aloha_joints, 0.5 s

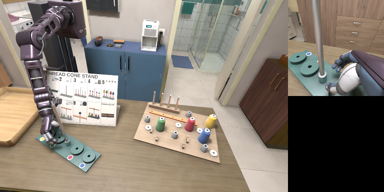R joints 57 83 -134 64 -33 -24 -128, 276 -669 905, 59 -5 -81, -7 -100 1, 34, tips 13 16 104, 20 62 105, 5 63 105, -8 33 55, -18 33 50. Torso joints 790. Base. Camera 677 -1061 1516, -5 79 -61, 99 12 7
[0.991, 1.448, -2.345, 1.122, -0.570, -0.425, -2.237, 0.42, 0.013, 0.016, 0.104, 0.020, 0.062, 0.105, 0.005, 0.063, 0.105, -0.008, 0.033, 0.055, -0.018, 0.033, 0.050, 0.790, 0.000, 0.000, 0.000]

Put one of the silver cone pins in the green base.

[1.100, 1.693, -2.280, 1.403, -0.797, -0.524, -2.234, 0.28, 0.013, 0.021, 0.104, 0.020, 0.056, 0.105, 0.005, 0.058, 0.105, -0.008, 0.033, 0.055, -0.018, 0.033, 0.050, 0.790, 0.000, 0.000, 0.000]
